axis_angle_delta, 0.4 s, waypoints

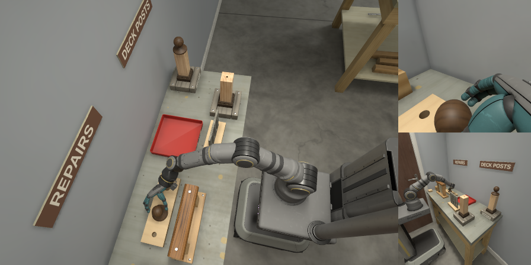R 603 205 860, -23 73 -65, 95 30 0, 64, tips 12 1 105, 18 77 105, 3 78 105. Base. Camera 319 301 1879, 16 -42 -89, -97 -21 -8

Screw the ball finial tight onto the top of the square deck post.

position: -0.2 0.6 -0.4; rotation: 0.31 -0.95 -0.11 0.1; gripper: 5.9; thumb: 0.0 0.2 -0.1; index: 0.0 -0.2 0.0; middle: 0.0 -0.2 0.0
base: 0.0 0.0 0.0
